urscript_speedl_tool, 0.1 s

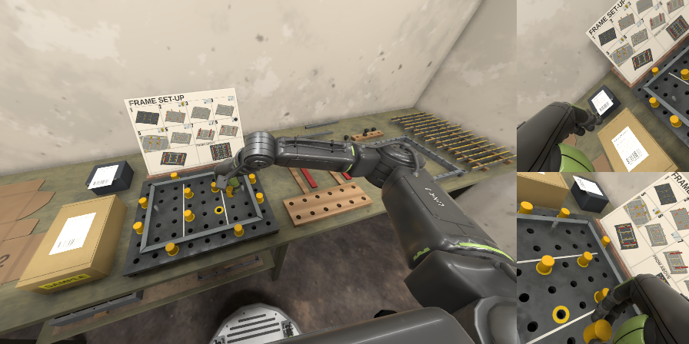R -89 424 344, 0 100 0, -80 0 59, 17, tips 14 31 124, 24 62 125, 6 63 125, -10 43 56, -22 42 51. L -472 211 120, 0 100 0, 18 0 -98, 96, tips 15 12 123, 21 -106 124, 4 -106 125, -13 -107 122, -28 -104 102. Base. Head -10 45. Camera 1389, 0 71 71, 100 0 0

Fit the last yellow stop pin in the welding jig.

speedl(in_tool([0.092, 0.094, 0.110, 0.00, 0.03, -0.04]), a=5) # right
rq_move(250) # right
set_thumb([0.000, 0.000, 0.000]) # right
set_index([0.000, 0.000, 0.000]) # right
set_middle([0.000, 0.000, 0.000]) # right
set_ring([0.000, 0.000, 0.000]) # right
set_little([0.000, 0.000, 0.000]) # right
speedl(in_tool([0.000, 0.000, 0.000, 0.00, 0.00, 0.00]), a=5) # left
rq_move(0) # left
set_thumb([0.000, 0.000, 0.000]) # left
set_index([0.000, 0.000, 0.000]) # left
set_middle([0.000, 0.000, 0.000]) # left
set_ring([0.000, 0.000, 0.000]) # left
set_little([0.000, 0.000, 0.000]) # left
set_base([0.000, 0.000, 0.00])
set_head([0.00, 0.00])
